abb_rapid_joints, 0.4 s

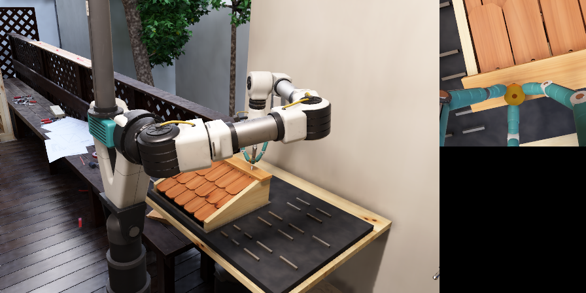R joints 101 28 -94 89 -81 91 -166, 519 -29 196, -1 0 -100, 69 73 -1, 21, tips 0 -15 200, 16 11 202, -14 9 201. Torso joints 407. Base. Camera -374 -882 764, 60 70 -39, 77 -64 3
MoveAbsJ [100.5,27.8,-93.8,89.1,-81.5,91.2,-165.7], vmax, fine, tool0;
g_MoveTo 21.1;
Set_thumb [0.0,-15.1,199.8];
Set_index [15.8,10.6,201.8];
Set_middle [-14.1,9.2,201.3];
Set_torso [406.9];
Set_base [0.0,0.0,0.0];

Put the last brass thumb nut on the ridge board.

MoveAbsJ [100.3,27.8,-93.8,89.0,-81.6,91.0,-166.1], vmax, fine, tool0;
g_MoveTo 6.5;
Set_thumb [0.0,-2.5,195.8];
Set_index [-0.5,0.7,196.1];
Set_middle [-0.1,0.9,196.5];
Set_base [0.0,-0.2,0.0];
